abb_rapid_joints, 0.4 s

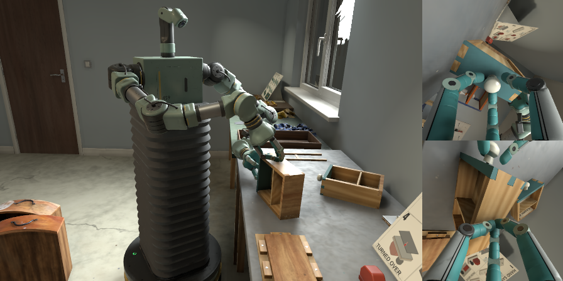R joints 73 -2 -71 70 90 -80 23, 583 188 990, 23 52 -82, 32 76 57, 0, tips 0 -1 144, 5 7 146, -5 7 146. L joints 19 54 -73 118 -51 -66 14, 476 216 901, 98 -22 0, 20 88 43, 36, tips 0 26 147, 23 -13 146, -23 -13 147. Torso joints 408. Base. Camera 1309 -467 1365, -84 45 -31, 47 88 1
T_ROB_R: MoveAbsJ [73.5,-1.7,-70.6,70.3,89.5,-79.7,22.7], vmax, fine, tool0;
T_ROB_R: g_MoveTo 0.0;
T_ROB_R: Set_thumb [0.0,-0.7,143.7];
T_ROB_R: Set_index [5.3,7.1,146.2];
T_ROB_R: Set_middle [-5.0,7.2,146.3];
T_ROB_L: MoveAbsJ [19.4,54.1,-73.5,117.7,-50.7,-65.8,14.4], vmax, fine, tool0;
T_ROB_L: g_MoveTo 36.4;
T_ROB_L: Set_thumb [0.0,26.3,146.8];
T_ROB_L: Set_index [22.7,-12.8,146.2];
T_ROB_L: Set_middle [-22.7,-13.2,146.6];
Set_torso [408.1];
Set_base [0.0,0.0,0.0];

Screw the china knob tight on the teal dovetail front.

T_ROB_R: MoveAbsJ [73.0,-2.2,-70.9,69.4,89.3,-79.5,22.2], vmax, fine, tool0;
T_ROB_R: g_MoveTo 37.3;
T_ROB_R: Set_thumb [0.0,20.3,128.3];
T_ROB_R: Set_index [-25.7,-14.2,117.1];
T_ROB_R: Set_middle [26.0,-14.5,116.9];
T_ROB_L: MoveAbsJ [18.6,53.8,-72.4,117.5,-51.0,-65.0,19.0], vmax, fine, tool0;
T_ROB_L: g_MoveTo 36.3;
T_ROB_L: Set_index [22.3,-13.4,146.7];
T_ROB_L: Set_middle [-22.8,-12.9,146.7];
Set_base [-0.1,0.0,0.0];
